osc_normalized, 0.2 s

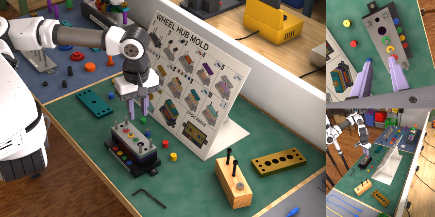R 602 79 1027, -1 0 -100, -98 20 1, 28. Base. Camera 56 -748 1861, 47 61 -64, 79 -61 0

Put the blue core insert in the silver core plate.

[0.090, 0.063, 0.054, -0.005, 0.004, -0.224, 0.49, 0.000, 0.000, 0.000]
